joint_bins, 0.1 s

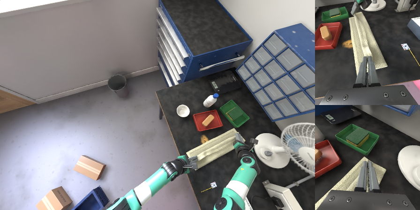R joints 50 7 70 -153 34 -37, 344 -513 797, 64 -37 -67, -50 -87 0, 4. L joints -56 9 68 -152 34 -37, 210 -227 799, 17 -72 -67, -97 -24 0, 3. Torso joints 346. Base. Head 0 69. Camera 256 0 1556, 36 0 -93, 0 -100 0

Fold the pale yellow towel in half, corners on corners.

127 130 121 132 123 124 15 128 129 122 132 123 125 17 128 128 128 128 128 128
